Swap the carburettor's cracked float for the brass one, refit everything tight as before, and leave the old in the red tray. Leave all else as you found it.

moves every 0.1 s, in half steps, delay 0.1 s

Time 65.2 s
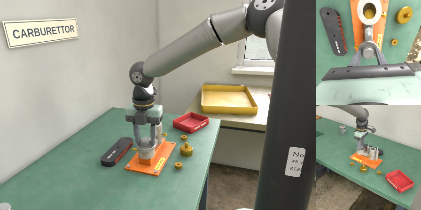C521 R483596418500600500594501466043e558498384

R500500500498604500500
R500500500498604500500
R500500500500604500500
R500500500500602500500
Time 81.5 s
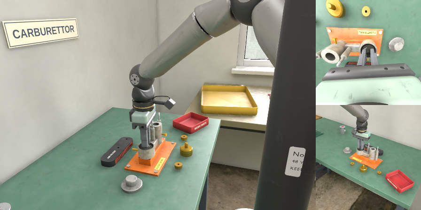C521 R483598418500600500476500403011e546491373

hold
hold
R500500500500500500497
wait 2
R500480500
R500460500
R500446500500502500500
R501438502
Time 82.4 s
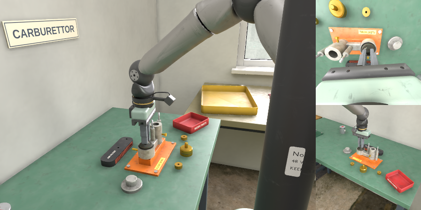C521 R483593418500600500476500403011e547489372

R504422507
R512408517500502500500
R524412535
R536428554
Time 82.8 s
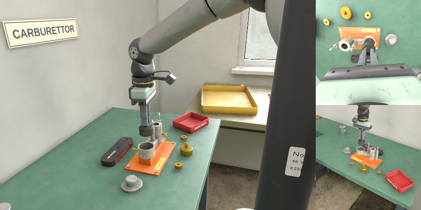C521 R485576419500600500475500403011e551484367

R546456571
R554484582500502500500
R557508584
R559524585500502498500
